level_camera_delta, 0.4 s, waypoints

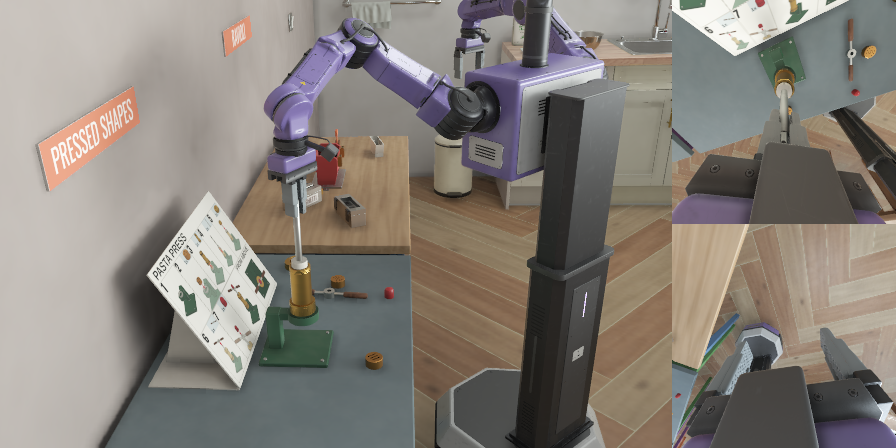R 449 495 2322, 0 100 0, 81 0 59, 94. L -104 524 1227, 0 100 0, 62 0 79, 14. Base. Camera 873, -2 42 91, 100 4 0

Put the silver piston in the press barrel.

R500500500 L500555500500500500486 B500500500
